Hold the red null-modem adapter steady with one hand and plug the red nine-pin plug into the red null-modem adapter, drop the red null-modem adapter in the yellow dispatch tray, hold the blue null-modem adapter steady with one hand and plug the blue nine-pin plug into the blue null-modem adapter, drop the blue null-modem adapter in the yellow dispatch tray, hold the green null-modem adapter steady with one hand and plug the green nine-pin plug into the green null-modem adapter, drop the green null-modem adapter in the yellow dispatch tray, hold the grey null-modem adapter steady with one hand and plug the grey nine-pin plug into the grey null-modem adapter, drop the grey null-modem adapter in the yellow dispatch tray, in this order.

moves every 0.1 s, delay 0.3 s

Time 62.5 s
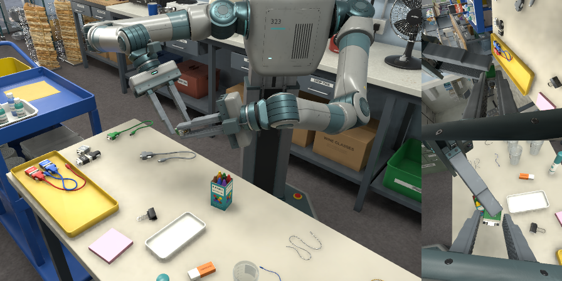C533 R480618446546575452417518448041e406585549 L479617443409534523531594483015e603622479

R452520533508514502500
R446523534511518503500e500456541
R446524538512521503500e503457540 L503493500
R449523544512522504500e505457542 L507482501
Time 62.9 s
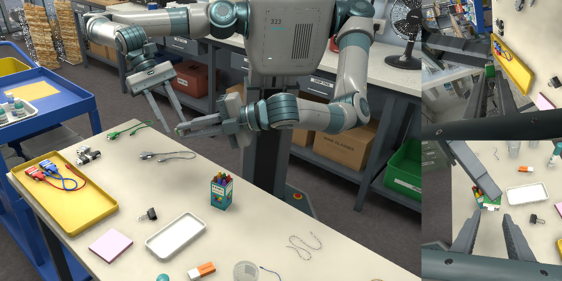C533 R475621452544576452415518450041e404577558 L479617443409534523531594483015e603622479

R451523549511523504500 L512467501
R454522553511524504500 L516453502
R454522554510524504500 L519444502e507475488
R455522555510524505500 L521438502
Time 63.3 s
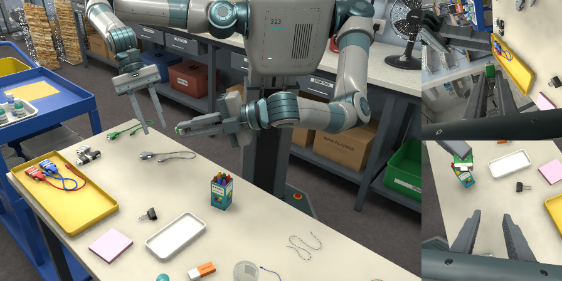C533 R458629462532583454407520471041e404562572 L479616443409534523531594483015e603621479

R454522555509524505500 L522438501
R454522555508525505500 L521438501
R454522555507525505500 L519444502
R455522556506525505500 L516453502
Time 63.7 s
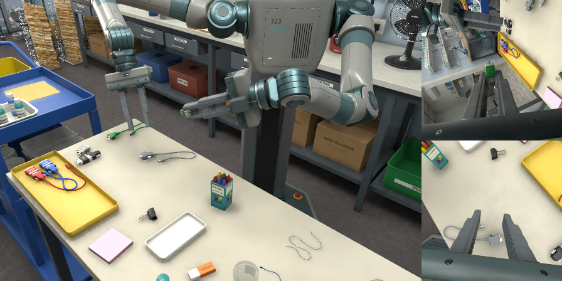C533 R444636478518588457402518497041e408548585 L484601443409534522531594483015e606615475

R455522556506525506500 L512467502
R455522555505525506500 L507480502
R456523553504526506500
R458527551503526507500
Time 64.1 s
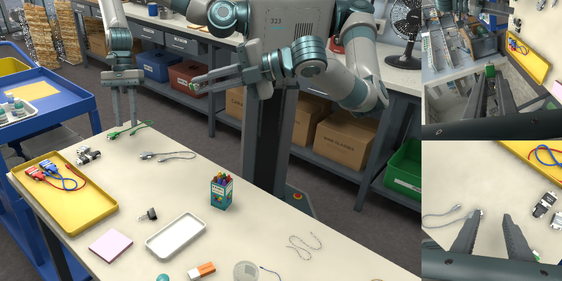C533 R429643495502592461404513524041e413538593 L490584443409534523531594483015e609605471

R464530544502524507500
R473533534502521506500
R483528522501515505500
R491519512501509503500
